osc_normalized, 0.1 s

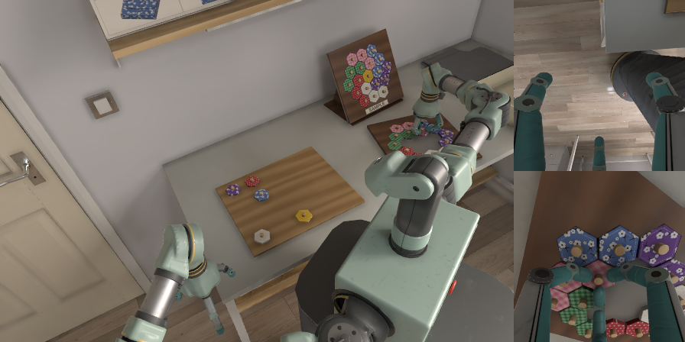R 222 -764 818, 0 0 -100, -73 68 0, 23, tips 0 -20 132, 17 10 133, -17 10 133. L 375 252 959, 0 0 -100, 0 -100 0, 142, tips 0 82 147, 71 -41 147, -71 -41 147. Base. Camera -57 435 1781, 51 -50 -70, -78 -61 -14

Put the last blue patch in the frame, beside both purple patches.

[-0.001, -0.004, 0.019, 0.000, 0.000, 0.000, 0.67, 0.000, 0.000, 0.000, 0.000, 0.000, 0.000, 0.000, 0.000, 0.000, 0.000, 0.000, 0.000, 0.000, 0.000, 0.000, -1.00, 0.000, 0.000, 0.000, 0.000, 0.000, 0.000, 0.000, 0.000, 0.000, 0.000, 0.000, 0.000]
